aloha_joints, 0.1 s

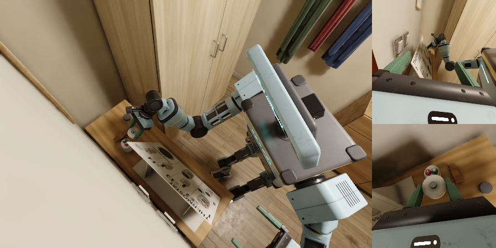R joints 71 -3 13 97 7 -106 156, 652 -269 124, 61 20 -77, 31 -95 -1, 53. L joints 44 48 28 139 -68 67 -6, 362 235 337, 44 -90 -7, -90 -44 4, 110. Torso joints 420. Base. Camera 568 166 921, -19 -45 -87, -95 30 6
[0.767, 0.837, 0.487, 2.424, -1.182, 1.165, -0.099, 1.00, 1.248, -0.047, 0.223, 1.692, 0.129, -1.855, 2.722, 0.48, 0.420, 0.000, 0.000, 0.000]

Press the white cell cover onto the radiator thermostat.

[0.767, 0.837, 0.486, 2.424, -1.183, 1.165, -0.099, 1.00, 1.250, -0.051, 0.219, 1.686, 0.128, -1.855, 2.724, 0.39, 0.420, 0.000, 0.000, 0.000]
